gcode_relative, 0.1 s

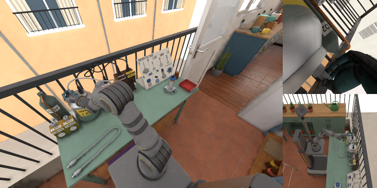R 638 182 1018, 99 -17 2, 17 99 2, 10, tips 10 29 103, 17 53 106, 1 51 105. Base. Camera 0 110 1490, 54 -42 -73, -61 -79 0

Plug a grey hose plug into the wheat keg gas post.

G91 G1 X0.2 Y0.3 Z5.3 A0.0 B0.0 C0.0 S0.2
